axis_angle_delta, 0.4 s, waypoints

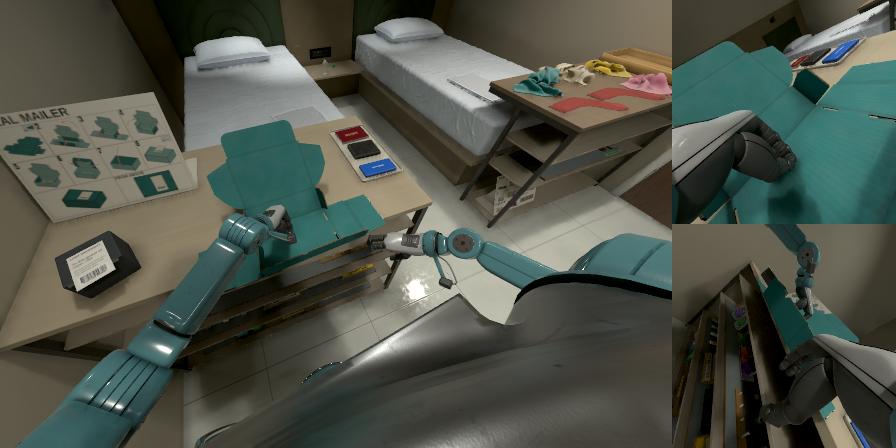R 356 -299 -9, 36 13 -92, 63 70 34, 58, tips 15 10 124, 21 83 125, 4 83 125. L 535 -81 17, 3 -24 -97, -92 38 -12, 0, tips 14 -43 123, 20 -49 125, 5 -47 122. Base. Head -27 53. Camera 128 -32 563, 54 -27 -80, -45 -89 0

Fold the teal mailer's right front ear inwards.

right position: 0.3 -0.1 0.3; rotation: 0.09 1.00 0.00 2.7; gripper: 6.1; thumb: 0.0 -0.2 0.0; index: 0.0 0.3 0.0; middle: 0.0 0.3 0.0
left position: -0.2 0.1 -1.8; rotation: 0.24 0.97 0.10 1.0; thumb: 0.5 -2.8 -1.4; index: -0.1 1.8 -1.0; middle: 0.0 0.7 -0.3
base: 0.0 0.0 0.0
